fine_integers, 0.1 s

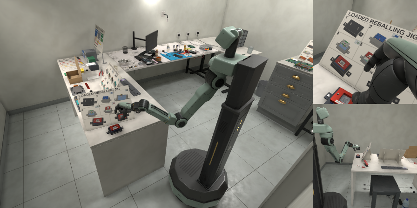R 523 538 154, 31 37 -88, 95 -6 31, 36, tips 20 18 149, 19 94 150, 8 53 89, -13 48 80. Base. Camera -406 1074 1019, 57 -58 -58, -69 -72 4
52264,53765,15380,-21191,-21212,-7688,3611,1971,1824,14871,1941,9414,14999,828,5276,8914,-1331,4837,7968,0,0,0

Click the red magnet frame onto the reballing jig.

51537,52919,17391,-20156,-21343,-9876,3605,1980,1760,14872,1942,9432,15001,829,5265,8872,-1332,4850,7895,-6,-1,-1
